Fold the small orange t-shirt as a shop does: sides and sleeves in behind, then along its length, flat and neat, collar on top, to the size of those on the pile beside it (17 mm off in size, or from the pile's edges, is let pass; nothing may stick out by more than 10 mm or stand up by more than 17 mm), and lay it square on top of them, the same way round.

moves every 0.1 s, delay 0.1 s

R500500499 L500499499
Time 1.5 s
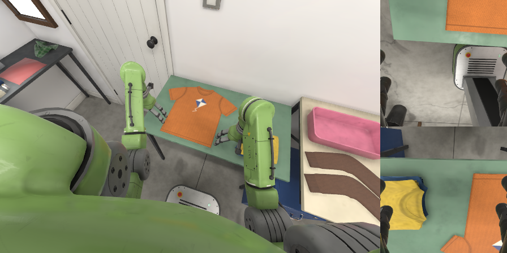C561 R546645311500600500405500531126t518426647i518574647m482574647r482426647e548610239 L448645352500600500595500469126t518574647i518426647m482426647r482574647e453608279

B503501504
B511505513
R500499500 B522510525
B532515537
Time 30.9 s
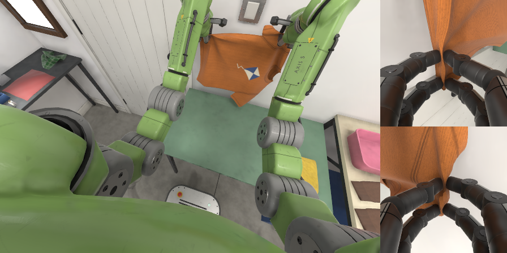C561 R590572393525561575519421558000t518494647i518509647m482505648r482489647e563592297 L515585417521574564477567429000t520506647i518490648m482493648r482509647e479588322

hold
hold
hold
R499500498 L499501498
R499502497 L499504497
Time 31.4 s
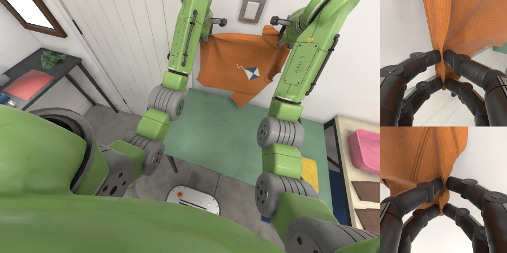C561 R590573393525561575519421558000t518494647i518509647m482505648r482489647e563593297 L515585417521574564477567429000t520506647i518490648m482493648r482509647e479588322

R499503496 L499505496
R499503496 L499505496
R498504496499500500500 L498506496
R498505496 L498506495
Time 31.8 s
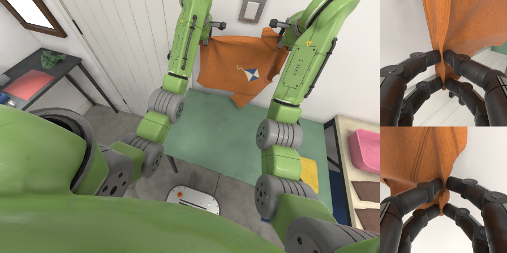C561 R589574392525562575519421559000t518494647i518509647m482505648r482489647e562594296 L515588416521574564477567429000t520506647i518490648m482493648r482509647e479590321

R498505495499500501500 L498507495
R498504494 L498508494
R498505493 L498507493
R497506493 L498508493
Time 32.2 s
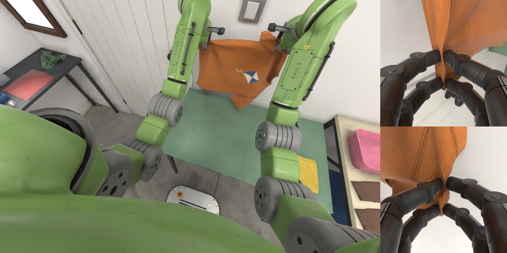C561 R588577390524562574519422559000t518494647i518509647m482505648r482489647e562596294 L514591414521574564477567429000t520506647i518490648m482493648r482509647e478594319

R497506492499500500500 L497509492500499500500
R497507492 L497510492
R497507491499500500500 L497510491
R497508490499500501500 L497509490
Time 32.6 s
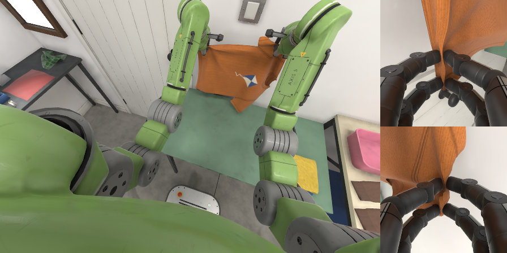C561 R587580387524563574519423560000t518494647i518509647m482505648r482489647e561599292 L513596411521574564478567429000t520506647i518490648m482493648r482509647e477598316

R497508489 L497510490
R497509488499500500500 L497511489
R496509487498499500500 L496511487499500501500
R495510486498500501500 L495511486
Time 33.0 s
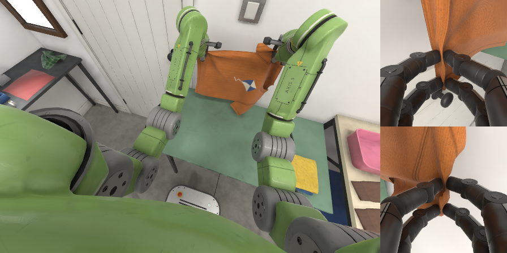C561 R586585382523565573519424562000t518494647i518509647m482505648r482489647e560603289 L512601407520575564477567429000t520506647i518490648m482493648r482509647e475603312

R495511484498500501500 L495511484499500501500
R494511481498500501500 L495512482498500500500
R494511479498500501500 L494512480498500500500
R493512477497500501500 L492513478
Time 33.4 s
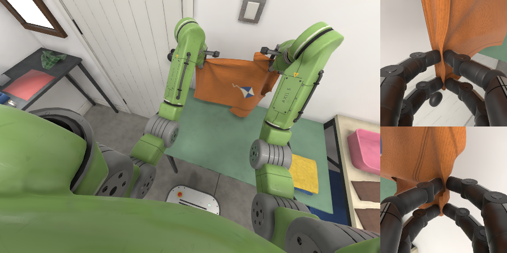C561 R583590375522567571520426564000t518494647i518509647m482505648r482489647e559608283 L509606399520576562477565428000t520506647i518490648m482493648r482509647e473608306

R493513476 L493512477498500501500
R492513475498501501500 L493512476
R492513475497501501500 L492513476498500501500
R492513475497500501500 L492514476
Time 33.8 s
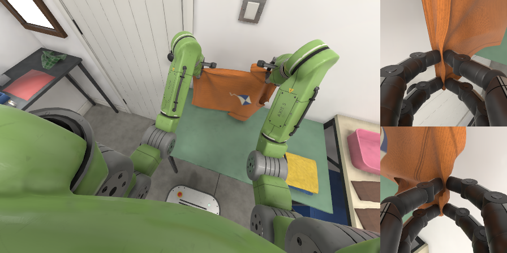C561 R580596365522569569521428566000t518494647i518509647m482505648r482489647e557614276 L506612390519577561476563426000t520506647i518490648m482493648r482509647e470613297

R493514475497500501500 L492513477498500501500
R493514476497500501500 L493514477497500501500
R493515477496500501500 L494515478497500501500
R493515478495500501500 L494515479496500501500
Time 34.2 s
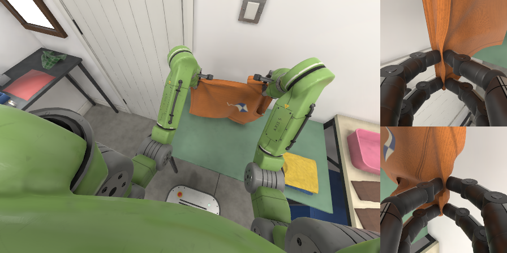C561 R577602354520573566522431569000t518494647i518509647m482505648r482489647e555618267 L503618380518579558476561425000t520506647i518490648m482493648r482509647e467617289

R493515478495500502500 L493515480496500501500e495507487
R493515478495500502500 L493515480496500501500e495508487
R493515478494500501500 L494515479496500501500e494507487
R493515479494500501500 L494515479495500502500
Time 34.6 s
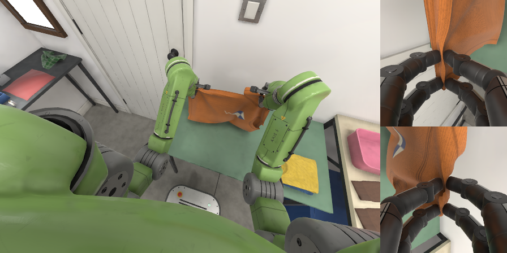C561 R574609345519578560523437574000t518494647i518509647m482505648r482489647e553621260 L500625371517583554475556421000t519506647i518491648m482493648r482509647e464621283

R494515479495500502500 L494516480495500502500
R495515480496500502500 L494515482496500501500
R497509487497500501500 L496508489
R498503495 L498502496
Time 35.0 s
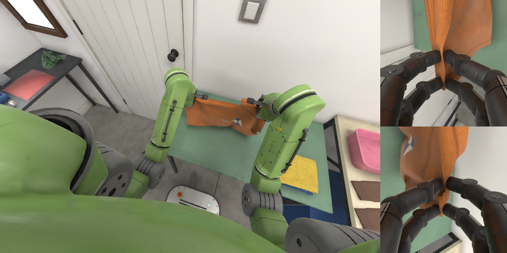C561 R572615338517581556524442578000t518494647i518509647m482505648r482489647e552623253 L498631364516586549474552418000t519506647i518491648m482493648r482509647e461623277

hold
hold
hold
hold
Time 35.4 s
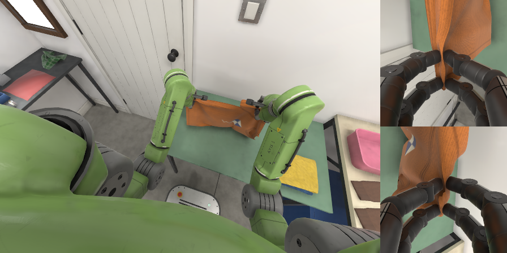C561 R571616337517582555524442578000t518494647i518509647m482505648r482489647e552623253 L498631364516586549474551418000t519506647i518491648m482493648r482509647e461623277

R501499498 L500499498
L501500498
hold
hold
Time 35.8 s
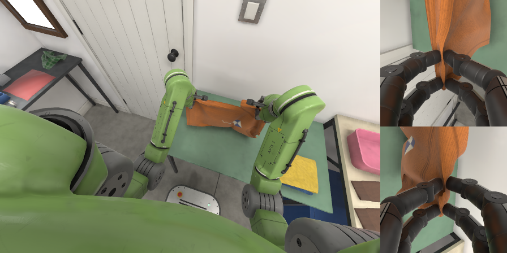C561 R572616337517582555524442578000t518494647i518509647m482505648r482489647e552623253 L498631364516586549474551418000t519506647i518491648m482493648r482509647e461623277

hold
hold
hold
hold
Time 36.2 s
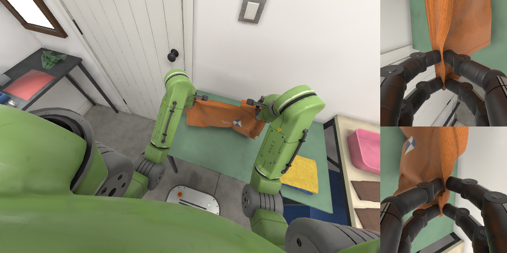C561 R572616337517582555524442578000t518494647i518509647m482505648r482489647e552623253 L498631364516586549474551418000t519506647i518491648m482493648r482509647e461623277

hold
hold
hold
hold
hold
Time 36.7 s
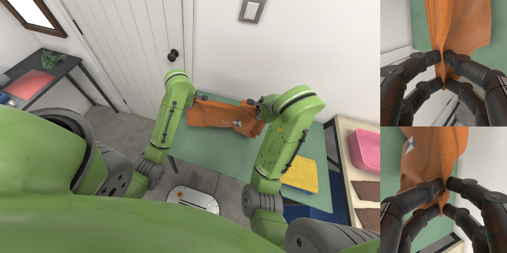C561 R572616337517582555524442578000t518494647i518509647m482505648r482489647e552623253 L498631364516586549474551418000t519506647i518491648m482493648r482509647e461623277

hold
hold
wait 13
R499503495499500500500 L499503496499500501500
R498507492497500501500 L498507493497500501500
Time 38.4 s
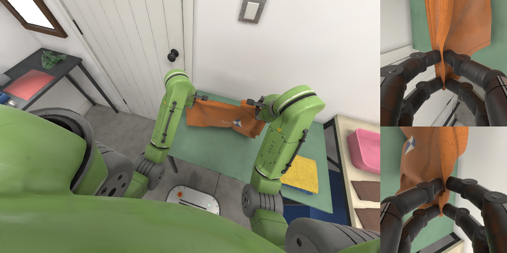C561 R572616337517582554524443578000t518494647i518509647m482505648r482489647e552623253 L498632364515586549474551418000t519506647i518491648m482493648r482509647e461623277

R497510490496501501500 L497510490496500501500
R496512488496501502500 L496511489496500501500
R496514487495500502500 L496513488496500502500
R496515486494500502500 L496515487495500502500
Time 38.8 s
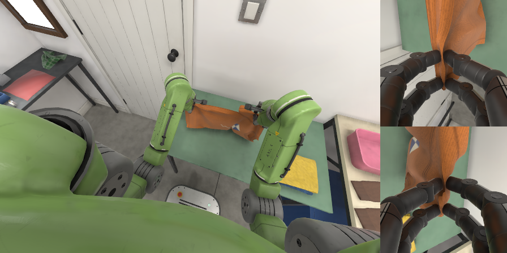C561 R570622332515586549526449582000t518494647i518509647m482505648r482489647e551624249 L497637359513589543473545415000t519506647i518491648m482493648r482509647e460623274

R495517485493500502500 L496517486494500502500
R495518484492500502500 L495518486494500502500
R495519483492500502500 L495518485493500502500
R495519483492500503500e497495484 L495518484493500502500e499500497
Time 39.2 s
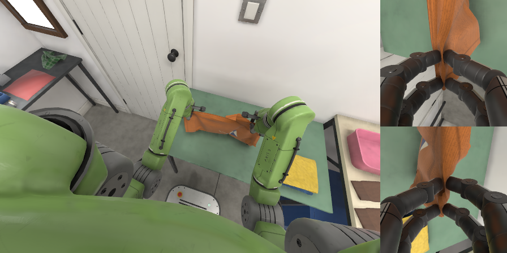C561 R568630325513591539528459587000t518494647i518509647m482505648r482489647e550624244 L495645353511593535472536411000t519506647i518491648m482493648r482509647e458624270

R494520482492500503500 L495519485493500502500
R494520482492500503500 L495519485493501502500
R495520483492500502500 L495520485493500502500
R495519483492500502500 L495518485494500502500
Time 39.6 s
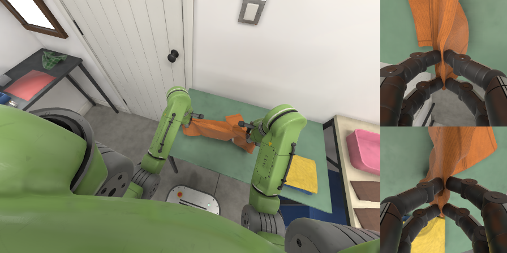C561 R566640318509596528529471591000t518494647i518509647m482505648r482489647e549624238 L493655347508597525471526408000t519506647i518491648m482493648r482509647e457625268

R495519484492500502500 L496518485494500502500
R495518484493500503500 L496517486493500502500
R496516485494500502500 L496515488494500502500
R496516486493500502500 L496514489495500502500
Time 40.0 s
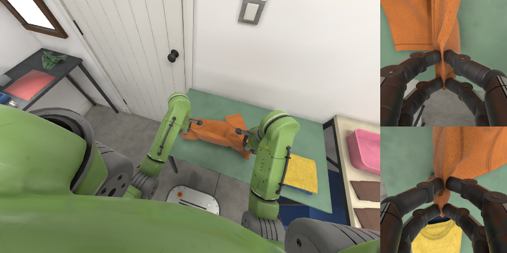C561 R564648311506598518530481594000t518494647i518509647m482505648r482489648e549624234 L491663341505599516470517406000t519506647i518491648m482493647r482509647e456626265

R496515487493500502500 L496514489495500501500
R496513488494500502500 L497512490495500501500
R496511490496500502500 L497511491495500501500
R497510491496500501500 L498509493496500501500
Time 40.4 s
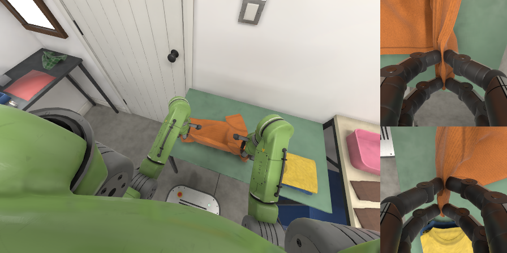C561 R562654306503600509530490595000t518494647i518509647m482505648r482489648e548624231 L490668337503600509470509405000t519506647i518491648m482493647r482509647e455626264

R498509492496500501500 L498507494497500501500
R498506494497500501500 L498505495498500501500
R499503496 L499503497
hold
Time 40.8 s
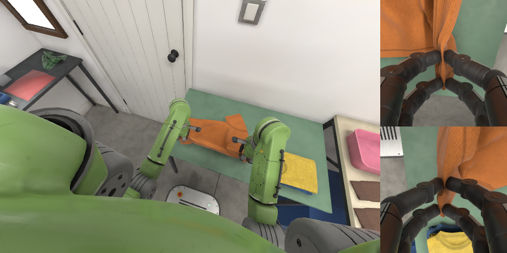C561 R561657304502600505530495595000t518494647i518509647m482505648r482489648e548624230 L489671335502600505470506405000t519506647i518491648m482494647r482509647e455626264

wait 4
R500500500
hold
hold
hold
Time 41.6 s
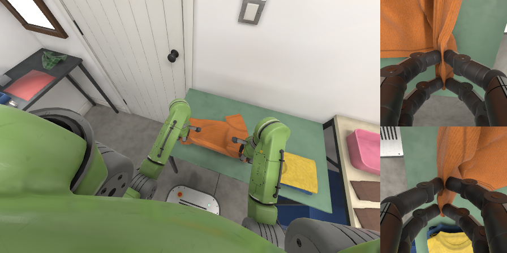C561 R561657304502600505530495595000t518494647i518509647m482505648r482489648e548624231 L489671335502600505470506405000t519506647i518491648m482494647r482509647e455626264

hold
R499502496 L499501497
R498504494 L498502495499500500500
R497505492499500500500 L498503494
R497506491 L498504494
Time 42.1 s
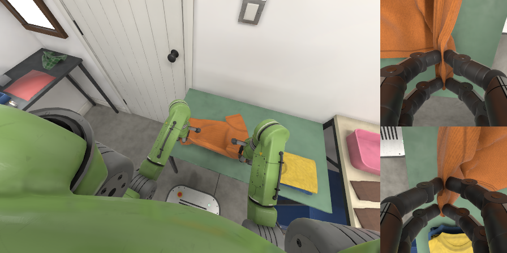C561 R561659302502600504530495595000t518494647i518509647m482505648r482489648e548625229 L488672333502600505470505405000t519506647i518491648m482494647r482509647e454626263

R497508490 L497505493
R497509489 L497506492499500501500
R497510487499500501500 L497506491
R496510486 L497506490
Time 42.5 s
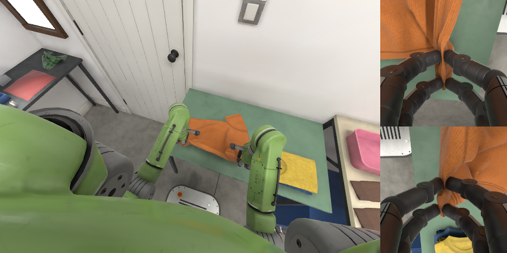C561 R559663297501600504530496595000t518494647i518509647m482505648r482489648e547627224 L487675330501600504470504405000t519506647i518491648m482494647r482509647e453626260

R496511486499500500500 L497507490499500500500
R496512486499500500500 L497507491
R496512486 L496507490499500500500
R496511486499500500500 L496507490
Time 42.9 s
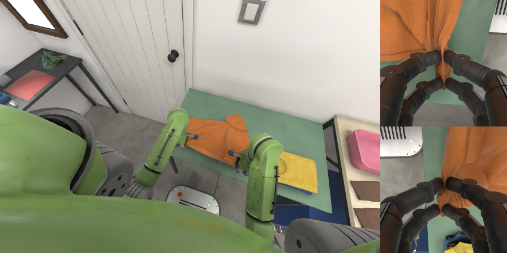C561 R558668292501600503530497595000t518494647i518509647m482505648r482489648e546629218 L486678326501600503470503405000t519506647i518491648m482494647r482509647e451627257

R496511486499500500500 L497507491499500500500
R496511487499500501500 L497507491
R497511488 L497506491499500501500
R497510489499500500500 L498505492
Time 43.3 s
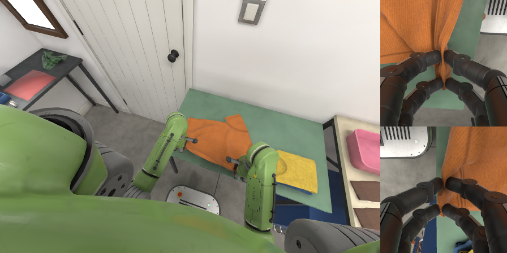C561 R556673286500600501530499595000t518494647i518509647m482505648r482489648e545631212 L485681322500600501470501405000t519506647i518491648m482494647r482509647e450627254

R497508489 L498505493499500500500
R497507490499500500500 L497505494e498504496
R498506492 L498504495
R498505494 L498503496
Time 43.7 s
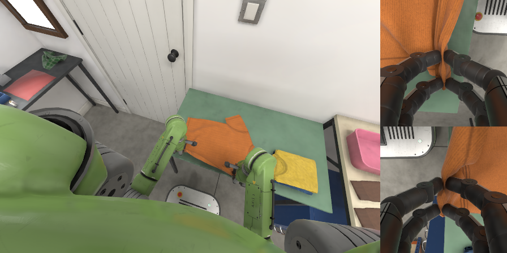C561 R555675282500600500530500595000t518494647i518509647m482505648r482489648e545631208 L484682320500600501470501405000t519506647i518491648m482494647r482509647e449627252

L499501498
hold
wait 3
L500500500
hold
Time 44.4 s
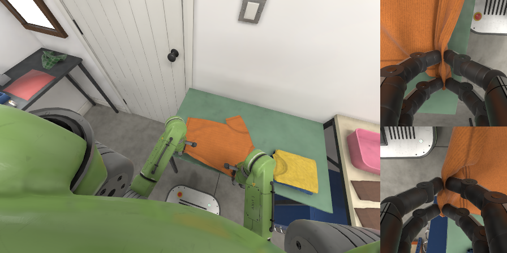C561 R555676281500600500530500595000t518494647i518509647m482505648r482489648e545631207 L484682320500600501470501405000t519506647i518491648m482494647r482509647e448627251

hold
R500501499 L499501500
R499501498 L499501499
R498501497 L498501497
R498502496 L498501496
R498503495 L498501495
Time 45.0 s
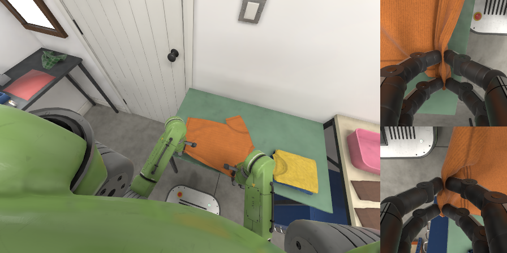C561 R554677281500600500530500595000t518494647i518509647m482505648r482489648e545631206 L483683319500600501470501405000t519506647i518491648m482494647r482509647e448628250

R498503495 L497502495
R498503495 L497502495
R497503495 L497502496
R497503495 L497502496
